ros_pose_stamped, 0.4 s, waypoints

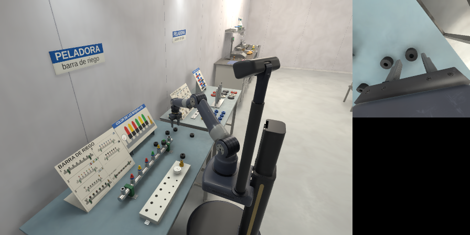R 582 -346 58, 1 0 -100, -50 -87 -1, 54. Base. Camera -69 985 925, 38 -80 -47, -90 -43 -1
pose: {position: {x: 0.5818, y: -0.3463, z: 0.0575}, orientation: {x: -0.967, y: 0.256, z: -0.007, w: 0.002}}
gripper: {position: 0.0542}
base: {forward: 0.0000, left: 0.0000, turn_left: 0.000}

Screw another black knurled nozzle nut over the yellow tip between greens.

pose: {position: {x: 0.5820, y: -0.3469, z: 0.0190}, orientation: {x: -0.966, y: 0.257, z: -0.006, w: 0.002}}
